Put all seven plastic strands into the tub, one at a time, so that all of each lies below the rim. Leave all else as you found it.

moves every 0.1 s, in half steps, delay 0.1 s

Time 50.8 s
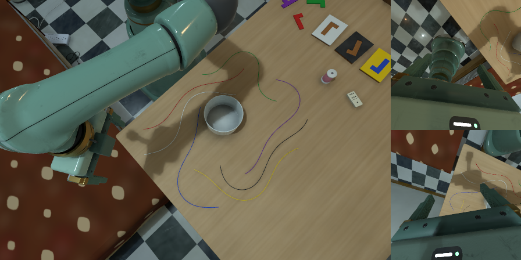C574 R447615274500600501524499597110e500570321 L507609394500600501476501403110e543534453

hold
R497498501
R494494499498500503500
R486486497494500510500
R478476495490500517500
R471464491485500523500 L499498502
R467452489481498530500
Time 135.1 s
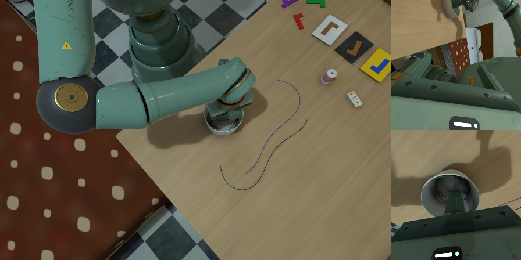C574 R510660307500600500596500527000e447574284 L532620407443543429438421502110e535591512

R490504494500512500500
hold
hold
hold
R499498502500500500518
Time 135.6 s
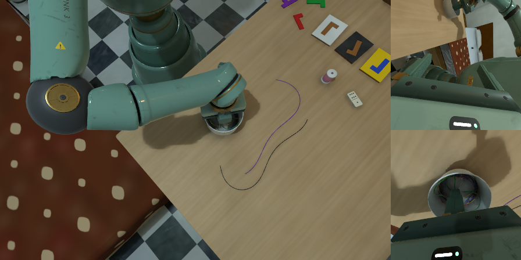C574 R507662305500600500598500518000e446574284 L532620407444543429438421502110e535591512

hold
R500500500
hold
R500496500
R499470502
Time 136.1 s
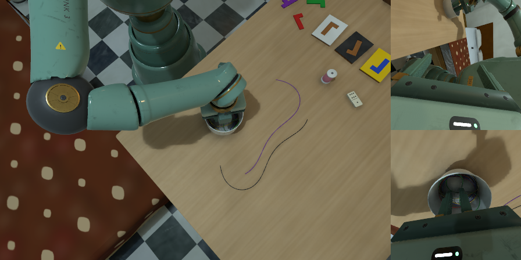C574 R508661306500600500598500518018e446574284 L532620407443543429438421502110e535591512

R499442502
R500416500
R503406495500502500510
R515412477502510501500
R531426456502520501500
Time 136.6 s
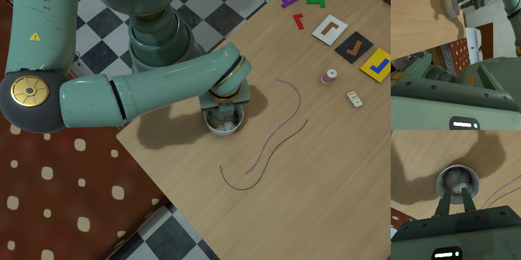C574 R508644305501600499599499517028e443567283 L532620407443543429438421502110e535591512

R548460435502528501500
R555492421500530500500
R558510416500534500500
R559514414498538499500
R561516415498538499500
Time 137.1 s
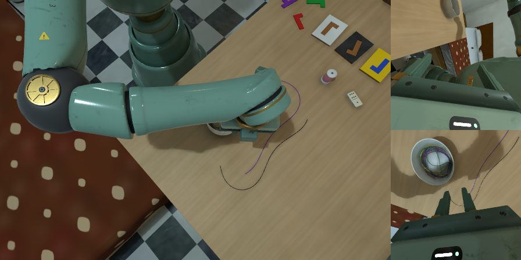C574 R521638286500600501600500490028e448568283 L532620407444543429438421502110e535591512

R560520417498538499500
R554536423498536499500
R546550434496534500500
R529556456496530500500
R513552480497526498500
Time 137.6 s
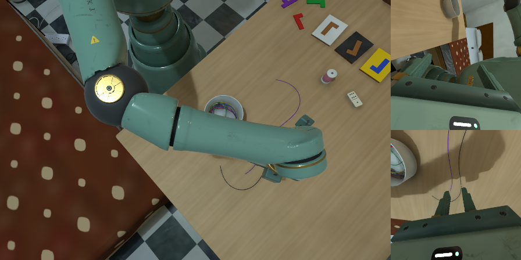C574 R535648266499600501590501456028e468577288 L532620407444543429438421502110e535591512

R504534493497516498500
hold
R498502499
hold
R500504500
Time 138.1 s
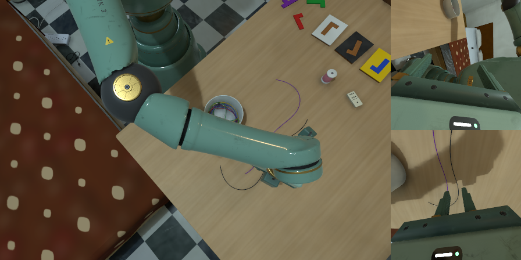C574 R536653265500600500587500450028e470579289 L532620407444543429438421502110e535591512

R508530502
R514556503
R512560502
R504548500
R500532500
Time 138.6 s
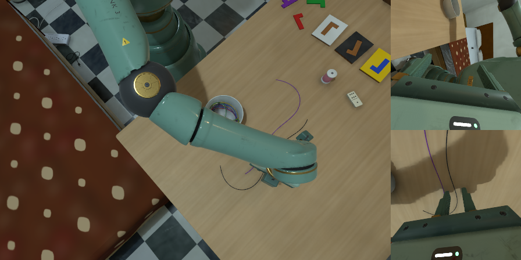C574 R538664266500600500587500450028e475585294 L532620407443543429438421502110e535591512

R499518502
R499510502
hold
hold
hold
R500502500500500500472
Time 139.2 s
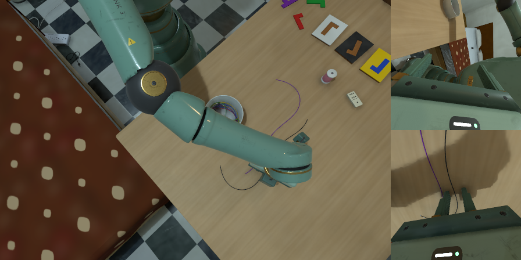C574 R538667266500600500587500450028e476586295 L532620407444543429438421502110e535591512

hold
hold
R501502498
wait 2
R500470500e489478487
R500436500e477462476
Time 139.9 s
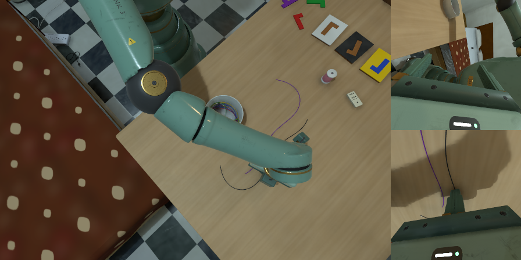C574 R538667266500600500587500450000e476586295 L532620407444543429438421502110e535591512

R497408501
R492398507500496500500
R484390516502490501500
R473390528502484501500
R458392543502476501500
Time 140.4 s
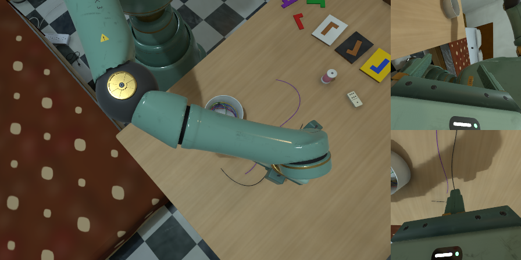C574 R536642268500600499589499454000e465573286 L532620407443543429438421502110e535591512

R446392557502468501500
R433392568502462501500
R427392574502458501500
R430392573503460504500
R436394565503462504500
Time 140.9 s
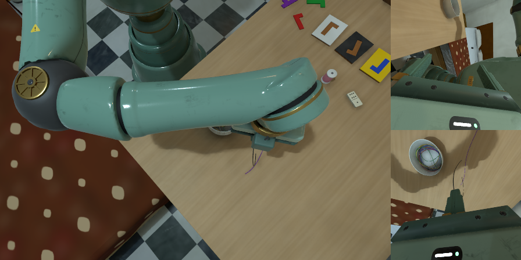C574 R520614284502600499599498484000e446561282 L532620407443543429438421502110e535591512

R450410552503470504500
R463432537503478502500
R478460522502486501500
R487482511
R495494504501498503500
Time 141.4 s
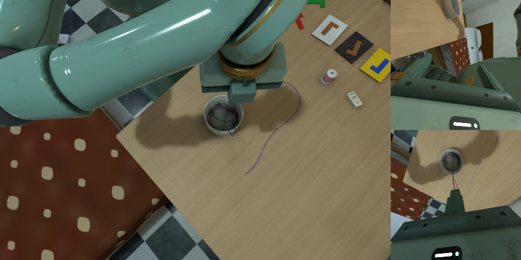C574 R511597294501600499600499505000e440557282 L532620407443543429438421502110e535591512

hold
hold
hold
hold
hold
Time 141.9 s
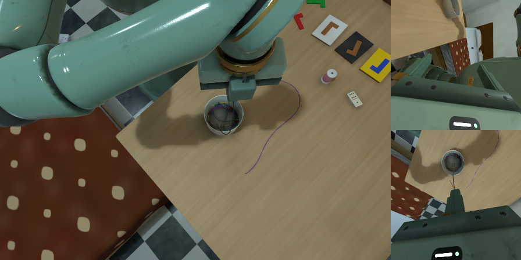C574 R510596294500600500600500505000e441557282 L532620407443543429438421502110e535591512

hold
hold
hold
hold
hold
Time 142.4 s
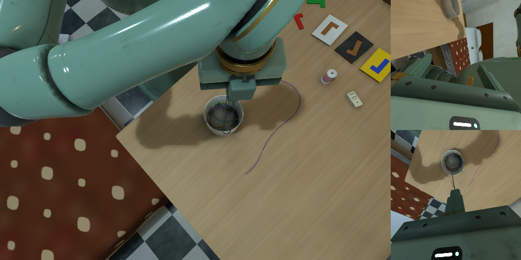C574 R510596294500600500600500505000e441557282 L532620407444543429438421502110e535591512

hold
hold
hold
hold
hold
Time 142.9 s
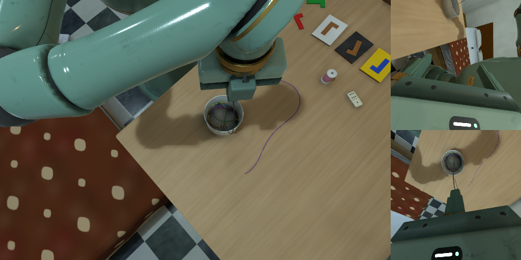C574 R510596294500600500600500505000e441557282 L532620407443543429438421502110e535591512

hold
hold
hold
hold
hold
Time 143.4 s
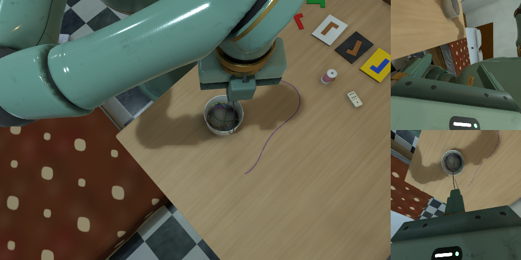C574 R510596294500600500600500505000e441557282 L532620407443543429438421502110e535591512

hold
hold
hold
hold
hold
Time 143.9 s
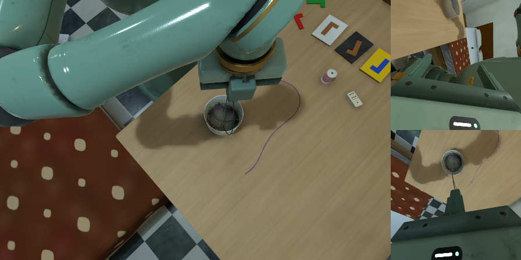C574 R510596294500600500600500505000e441557282 L532620407443543429438421502110e535591512

hold
hold
hold
hold
hold
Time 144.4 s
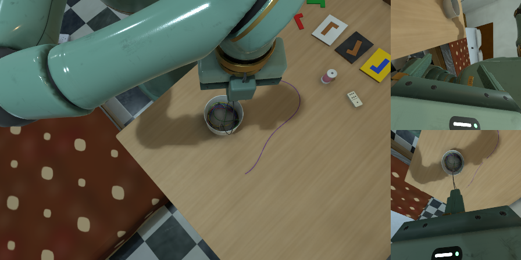C574 R510596294500600500600500505000e441557282 L532620407443543429438421502110e535591512

hold
hold
hold
hold
hold
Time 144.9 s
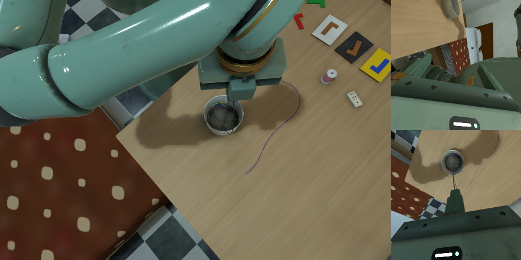C574 R510596294500600500600500505000e441557282 L532620407443543429438421502110e535591512

hold
hold
hold
hold
hold
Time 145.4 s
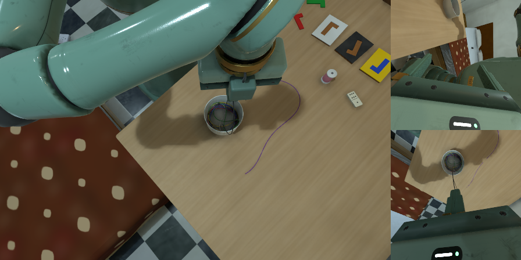C574 R510596294500600500600500505000e441557282 L532620407443543429438421502110e535591512

hold
hold
hold
hold
hold
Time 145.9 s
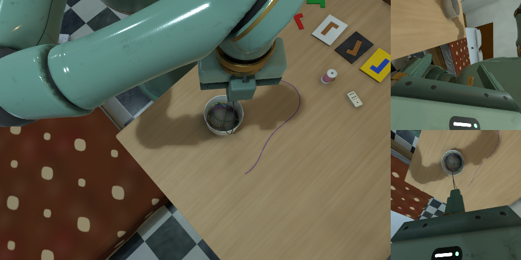C574 R510596294500600500600500505000e441557282 L532620407443543429438421502110e535591512

hold
hold
hold
hold
hold
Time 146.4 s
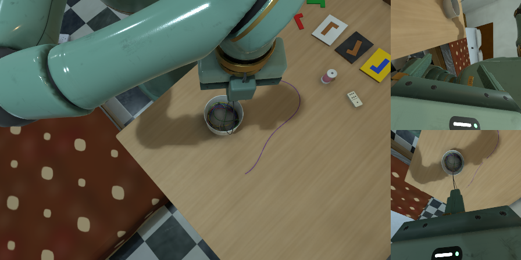C574 R510596294500600500600500505000e441557282 L532620407443543429438421502110e535591512

hold
hold
hold
hold
hold
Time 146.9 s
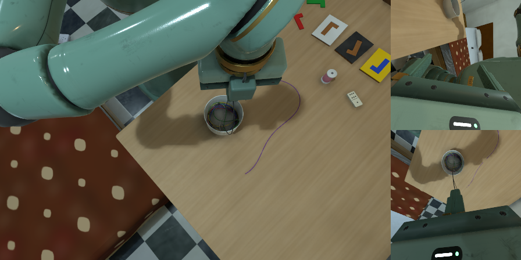C574 R510596294500600500600500505000e441557282 L532620407443543429438421502110e535591512

hold
hold
hold
hold
hold
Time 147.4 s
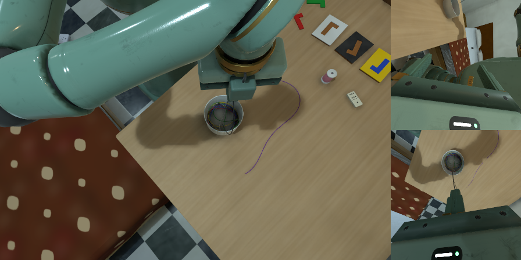C574 R510596294500600500600500505000e441557282 L532620407443543429438421502110e535591512

hold
hold
hold
hold
hold
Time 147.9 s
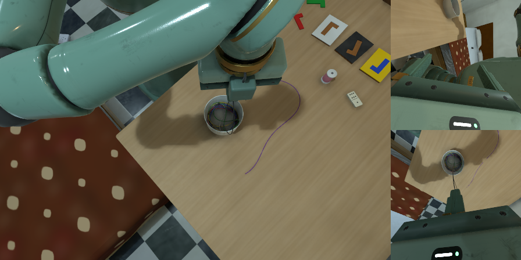C574 R510596294500600500600500505000e441557282 L532620407443543429438421502110e535591512

hold
hold
hold
hold
hold
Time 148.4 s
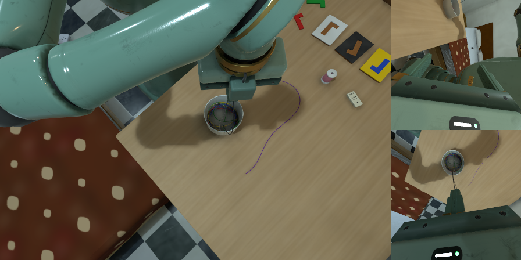C574 R510596294500600500600500505000e441557282 L532620407443543429438421502110e535591512

hold
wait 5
R493534492
R488566489
R488568505
R498548529
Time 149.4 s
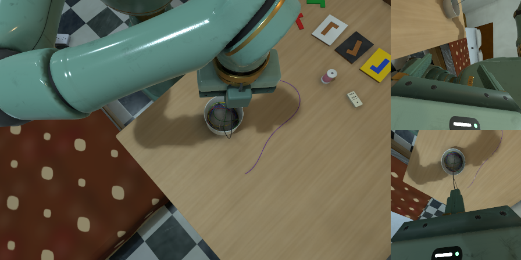C574 R509603293500600500600500505000e438557282 L532620407443543429438421502110e535591512

R506526551
R508516564
R505524560
R500542546500494500500
R481554517500466500500
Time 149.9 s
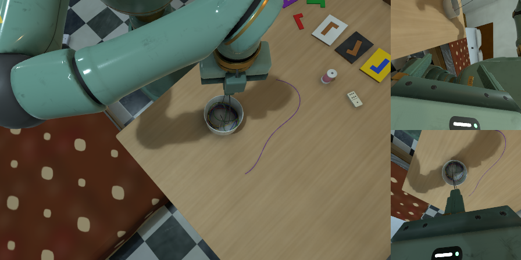C574 R510612305500600500600500505000e441560282 L532620407443543429438421502110e535591512

R458558488500432500500
R435548469501404498500
R424536460501390498500
R445530447500386500500
R480528436498384499500
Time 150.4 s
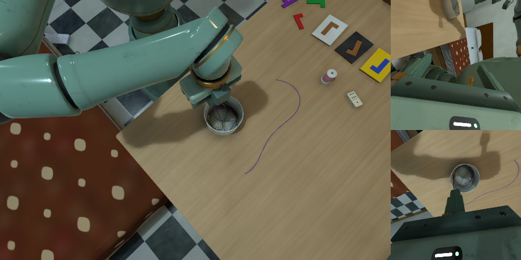C574 R497626301500600500571500571000e427555284 L532620407443543429438421502110e535591512

R527526435500382500500
R561522444499382502500
R582520468497382501500
R589520492498384499500e582540493
R590518520498384499500
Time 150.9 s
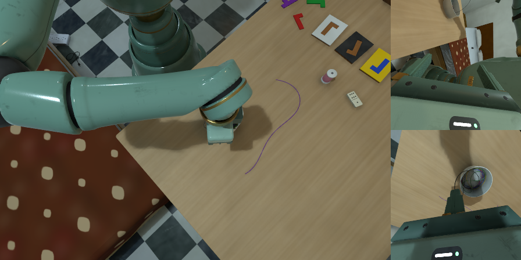C574 R506632288500600500484500599000e436560283 L532620407444543429438421502110e535591512

R585516540498384499500
R567518565498382499500
R548520579499384497500
R517528580499384497500
R485538567498384499500
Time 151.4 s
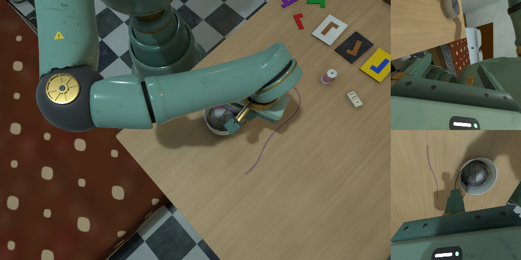C574 R525637300500600500407500536000e455569284 L532620407444543429438421502110e535591512

R456552542498386499500
R442562518500392500500
R446574502500398500500
R461576496500410500500
R463564497500428500500
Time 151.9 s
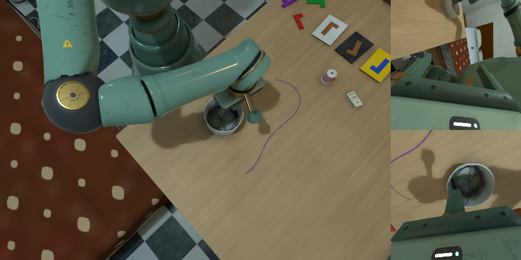C574 R516652309500600500419500441000e452574284 L532620407444543429438421502110e535591512

R459542500500448500500
R469518499500472500500
hold
hold
hold
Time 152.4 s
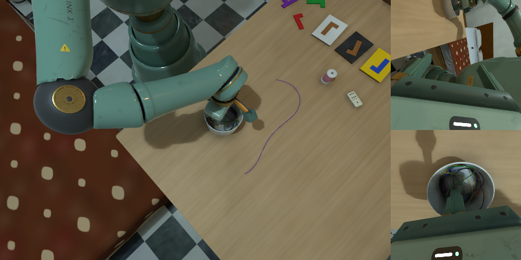C574 R508661309500600500449500414000e448576284 L532620407444543429438421502110e535591512

R500500500
R500500500500500500518
hold
hold
hold
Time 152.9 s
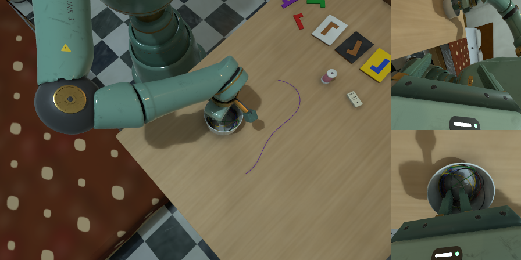C574 R508662309500600500448500414018e448576284 L532620407443543429438421502110e535591512

R499494502
R499470502
R500442500
R500416500
R506404501500504500510
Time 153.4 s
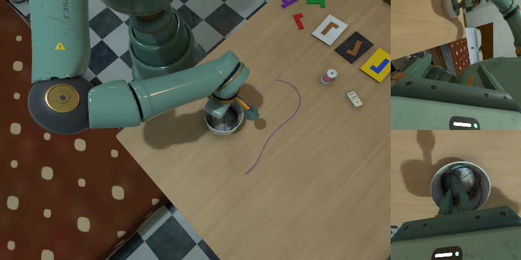C574 R508654309500600500448500414018e445571283 L532620407443543429438421502110e535591512

R530408499500528500500
R559428496502554501500e541492500
R585464495502574501500
R601492492500584500500
R605510492500592500500
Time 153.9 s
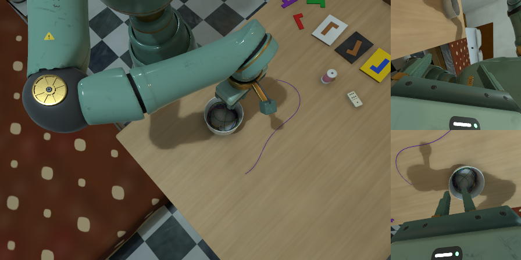C574 R519637308500600500423500436028e452569283 L532620407444543429438421502110e535591512

R607514493500600500500
R607516493500606500500
R605518492498604499500
R597534494497598498500
R584550494497590496500
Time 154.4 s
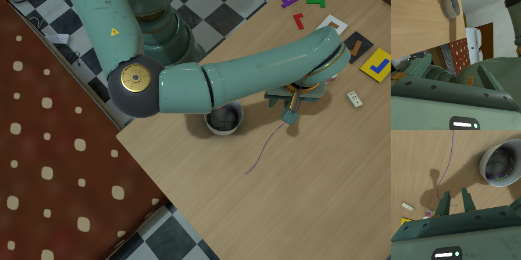C574 R549641306499600501404499528028e481577294 L532620407444543429438421502110e535591512

R553556495499580497500
R524554497499568497500
R507536499498542499500
R500516500498516499500
hold
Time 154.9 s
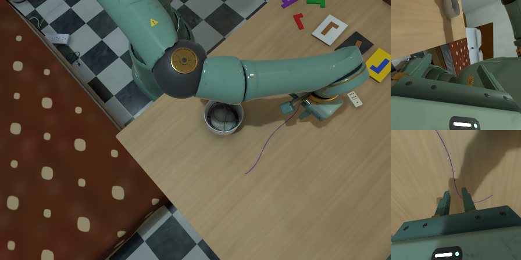C574 R559652305500600500433499575028e489581300 L532620407444543429438421502110e535591512

hold
R488530489500504500500
R479558479500508500500
R482564483500510500500e493522505
R492548493499510497500e501514507
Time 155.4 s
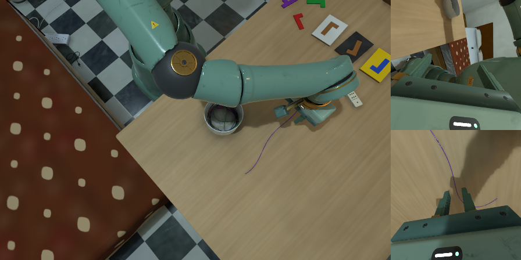C574 R557660303500600500437500578028e487585301 L532620407443543429438421502110e535591512

R500530500e505510507
R500518500
R498510499500500500500
hold
hold
